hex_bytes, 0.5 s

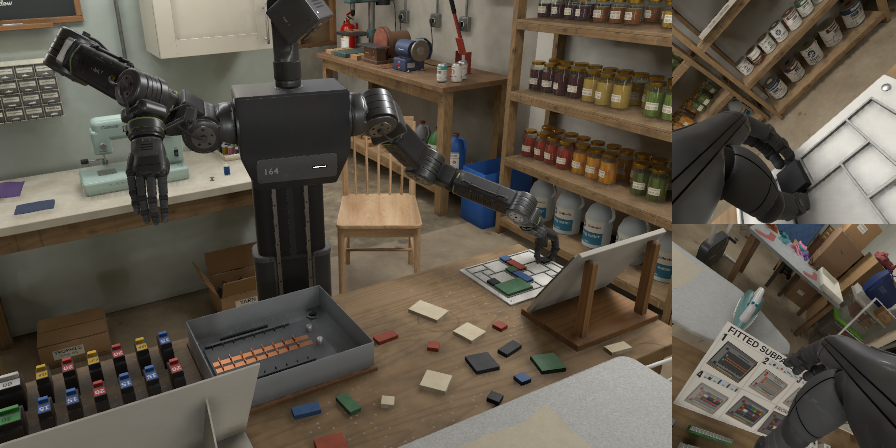R -308 376 944, 0 100 0, 22 0 -98, 81, tips 13 -10 103, 18 89 104, 3 90 105, -11 90 102, -24 88 86. L 582 814 1549, 0 100 1, -90 0 -44, 32, tips 13 -17 105, 20 -61 105, 5 -62 105, -9 -34 54, -18 -33 49. Base. Camera 837, -1 41 91, 100 3 0

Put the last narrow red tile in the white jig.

80080080080080080000080080080080080080080080080080080080080080080081288C7227FF7FD8559AD8008008008008008008008008008017FE80E7FD80180C800800800
